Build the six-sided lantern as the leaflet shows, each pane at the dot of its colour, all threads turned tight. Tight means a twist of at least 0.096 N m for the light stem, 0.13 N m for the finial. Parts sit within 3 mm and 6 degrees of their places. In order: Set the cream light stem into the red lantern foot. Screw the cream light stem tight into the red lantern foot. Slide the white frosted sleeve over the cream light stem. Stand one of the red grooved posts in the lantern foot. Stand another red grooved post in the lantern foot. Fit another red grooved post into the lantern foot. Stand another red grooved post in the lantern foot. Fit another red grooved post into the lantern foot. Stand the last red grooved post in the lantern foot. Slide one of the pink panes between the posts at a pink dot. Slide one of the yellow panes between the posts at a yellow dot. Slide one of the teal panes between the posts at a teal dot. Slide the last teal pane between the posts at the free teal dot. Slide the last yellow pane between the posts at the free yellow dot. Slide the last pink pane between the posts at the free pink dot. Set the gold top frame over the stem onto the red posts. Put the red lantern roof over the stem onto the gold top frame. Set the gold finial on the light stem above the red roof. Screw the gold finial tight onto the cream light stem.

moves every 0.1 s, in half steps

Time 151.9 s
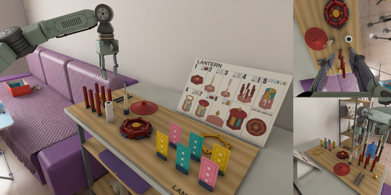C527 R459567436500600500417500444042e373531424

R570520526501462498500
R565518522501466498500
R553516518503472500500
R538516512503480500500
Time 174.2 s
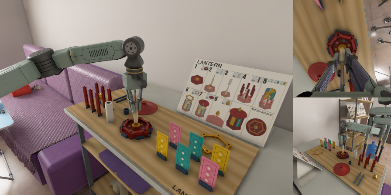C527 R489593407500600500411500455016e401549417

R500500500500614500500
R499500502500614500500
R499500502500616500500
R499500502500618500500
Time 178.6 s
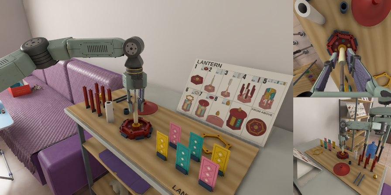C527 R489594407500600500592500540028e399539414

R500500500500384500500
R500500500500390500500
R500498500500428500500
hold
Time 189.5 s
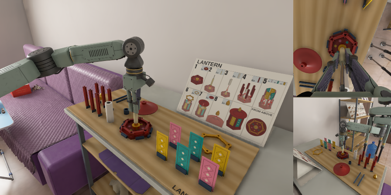C527 R489594407500600500445500417016e401548417

R499500502500614500500
R499500502500618500500
R499500502500616500500
R500500500500616500500
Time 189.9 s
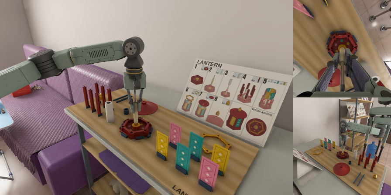C527 R489594407500600500401500483016e401550417

R500500500502618501500
R500500500502618501500
R499500502500620500500
R499500502500616500500
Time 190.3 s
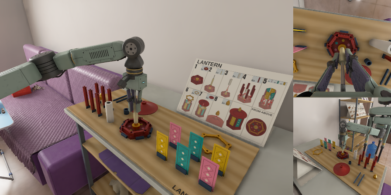C527 R489594407500600500427500569017e401552417

R499500502500616500500
R499500502502610501500
R499500502500572500500
R499500502500530500500
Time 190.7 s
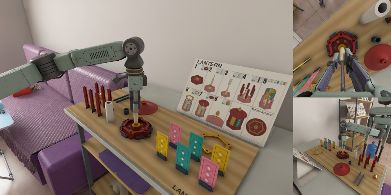C527 R489594407500600500489500599016e402553418

hold
hold
R499500502502500501514
R499498502
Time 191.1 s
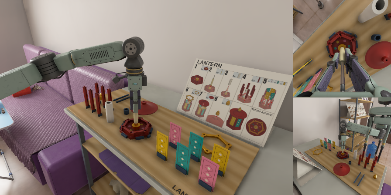C527 R489594407500600500492500600017e402553418

R500498500500500500500
R501496498
hold
hold
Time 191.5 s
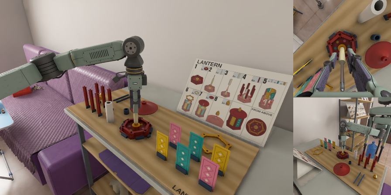C527 R489593407500600500492500600030e402553418

hold
R500484500
R500464500
R500438500
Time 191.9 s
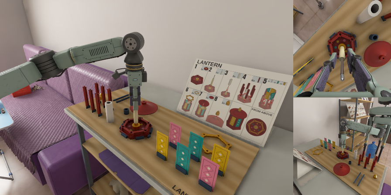C527 R489588407500600500492500600030e402551417

R500420500
R498408499
R497406500500500500526
R486430502500494500500
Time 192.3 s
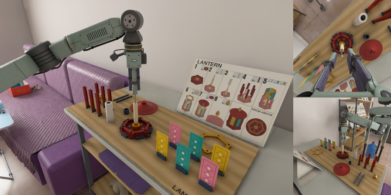C527 R489570407500600500491500600031e404542412

R474454506500486500500
R456480510500476500500
R442492512500468500500e449502540
R437506516499464502500
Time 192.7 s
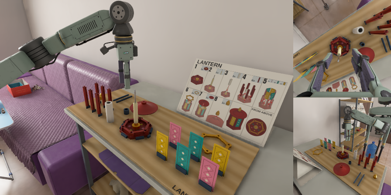C527 R479566408501600500473500596056e397539416

R436514521499462502500
R441524524499460502500e433492535
R449532527500460500500e435488529
R457542533499460502500e444500526
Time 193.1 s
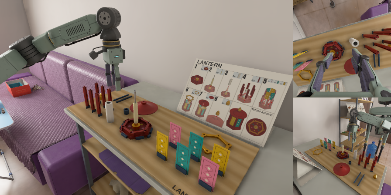C527 R467571413501600501447500585056e383538423

R463552538499460502500
R468556538499460502500
R469554537500462500500
R471548533500466500500
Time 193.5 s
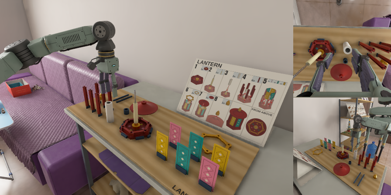C527 R460582421500600500426500567056e374542428

R476542527500472500500
R484534518500482500500
R491526509500490500500
R496516502
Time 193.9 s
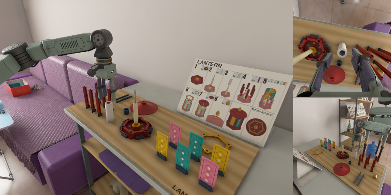C527 R457589424500600500418500558056e369545431

R499506502
hold
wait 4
R500512500
R500526500
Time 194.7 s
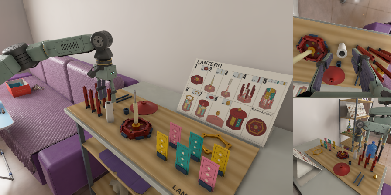C527 R457591424500600500418500558056e369546431

R500542500
R501548498500500500472
R500542500
R502528501
